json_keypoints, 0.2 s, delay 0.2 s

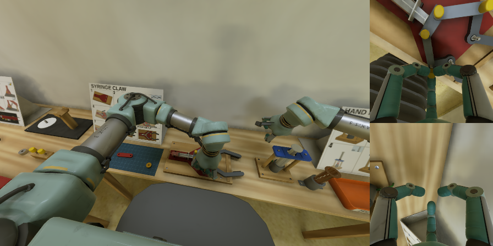R 572 -324 120, 44 -8 -89, 80 -42 43, 29, tips 0 -22 133, 19 11 132, -19 11 133. L 355 -32 61, 0 0 -100, 91 -41 -1, 9, tips 0 12 131, 10 -6 132, -11 -6 131. Base. Camera 106 12 581, 70 12 -71, 17 -98 0
{"right": {"points": [519.0, -314.3, 227.0, 552.6, -313.9, 109.3, 591.5, -334.3, 130.4], "thumb": [0.0, -22.5, 132.8], "index": [19.4, 10.9, 132.3], "middle": [-19.4, 11.1, 132.6]}, "left": {"points": [355.4, -33.0, 181.2, 368.1, -38.3, 61.1, 341.9, -26.6, 61.3], "thumb": [0.0, 12.5, 131.4], "index": [10.2, -5.7, 132.1], "middle": [-11.2, -6.1, 131.5]}, "base": [0.0, 0.0, 0.000]}

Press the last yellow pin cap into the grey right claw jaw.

{"right": {"points": [519.2, -314.2, 226.8, 552.6, -313.9, 109.0, 591.9, -334.4, 130.3], "thumb": [0.0, -23.1, 132.1], "index": [19.4, 11.1, 132.3], "middle": [-18.9, 11.4, 132.3]}, "left": {"points": [356.6, -32.1, 161.3, 365.3, -36.5, 41.3, 347.1, -28.3, 41.3], "thumb": [0.0, -4.2, 118.0], "index": [-12.7, 7.5, 110.0], "middle": [10.9, 6.1, 110.7]}}
